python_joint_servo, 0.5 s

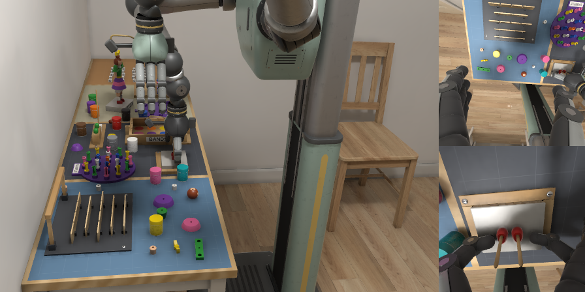R joints 85 7 -119 116 -65 -17 -73, 322 -11 24, 0 0 -100, -1 -100 0, 48, tips 0 -33 129, 23 102 129, 0 32 131, -23 103 129. L joints 149 51 -132 131 -74 30 -109, 403 272 338, 0 0 -100, 0 -100 0, 126, tips 0 76 145, 23 -74 147, 0 -74 147, -23 -74 147. Torso joints 785. Base. Camera 421 1310 723, -16 -88 -44, -99 15 5
right.servo_j([1.480, 0.119, -2.068, 2.017, -1.142, -0.299, -1.280])
right.gripper.move(0.048)
right.move_thumb(0.000, -0.033, 0.129)
right.move_index(0.023, 0.102, 0.129)
right.move_middle(0.000, 0.032, 0.131)
right.move_ring(-0.023, 0.103, 0.129)
left.servo_j([2.592, 0.889, -2.299, 2.282, -1.290, 0.526, -1.902])
left.gripper.move(0.126)
left.move_thumb(0.000, 0.076, 0.145)
left.move_index(0.023, -0.074, 0.147)
left.move_middle(0.000, -0.074, 0.147)
left.move_ring(-0.023, -0.074, 0.147)
torso.move(0.785)
base.move(0.000, 0.000, 0.000)

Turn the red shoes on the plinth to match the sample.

right.servo_j([1.477, 0.141, -2.080, 2.058, -1.142, -0.324, -1.265])
